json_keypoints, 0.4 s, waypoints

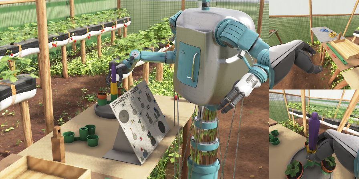R 349 -471 915, 31 50 -81, 86 -52 0, 38, tips 16 19 125, 21 71 126, 4 71 126. L 280 522 1111, 49 -41 -76, -65 -76 0, 53, tips 15 -13 124, 21 -81 125, 4 -81 125. Base. Camera 967 1467 1520, -34 -89 -30, -93 36 0
{"right": {"points": [312.8, -530.5, 1012.0, 324.8, -455.7, 914.5, 374.1, -485.6, 914.7], "thumb": [15.6, 18.7, 124.8], "index": [21.4, 71.2, 125.5], "middle": [3.5, 71.4, 125.7]}, "left": {"points": [220.7, 571.6, 1203.0, 256.4, 494.0, 1111.1, 303.6, 549.9, 1111.4], "thumb": [15.3, -12.8, 124.3], "index": [20.8, -80.6, 125.3], "middle": [3.9, -81.2, 125.4]}, "base": [0.0, 0.0, 0.000]}

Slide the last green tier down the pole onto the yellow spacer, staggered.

{"right": {"points": [307.2, -540.0, 1028.2, 312.6, -460.6, 931.1, 376.0, -498.4, 931.8], "thumb": [15.6, 12.7, 124.8], "index": [21.4, 80.8, 125.6], "middle": [3.5, 81.0, 125.7]}, "left": {"points": [220.7, 571.6, 1203.1, 256.5, 494.2, 1111.2, 303.4, 549.7, 1111.4], "thumb": [15.4, -12.6, 124.3], "index": [20.8, -80.9, 125.3]}, "base": [0.4, 0.2, 0.000]}
